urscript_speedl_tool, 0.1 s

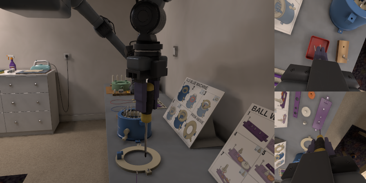R 25 152 492, 0 100 0, -74 0 -67, 30. L 20 381 1256, 15 90 -40, -94 0 -35, 3. Base. Camera 473, 0 23 97, 100 -1 0

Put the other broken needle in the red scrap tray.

speedl(in_tool([0.000, 0.000, 0.000, 0.00, 0.00, 0.00]), a=5) # right
rq_move(255) # right
speedl(in_tool([-0.016, 0.000, 0.059, 0.00, 0.00, 0.00]), a=5) # left
rq_move(254) # left
set_base([0.000, 0.000, 0.00])
